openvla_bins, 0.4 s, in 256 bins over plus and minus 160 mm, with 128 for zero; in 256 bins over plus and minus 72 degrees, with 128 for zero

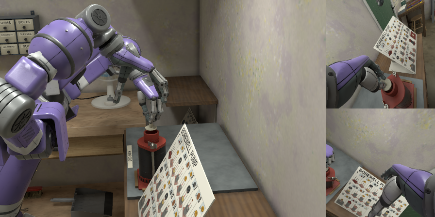R -59 -28 1037, 3 94 33, 99 -6 9, 96, tips 15 -12 123, 21 106 124, 4 106 125, -13 107 122. L -42 32 1336, 3 94 33, -75 -19 63, 2, tips 15 -37 124, 25 -55 125, 6 -54 125, -10 -43 56. Base. Camera 707, -3 -94 -33

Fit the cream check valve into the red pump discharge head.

128 128 128 128 128 128 255 128 128 128 128 128 128 128 128 128 128 128 128 128 130 128 128 127 128 0 128 128 128 128 128 128 128 128 128 128 128 128 128 128 128
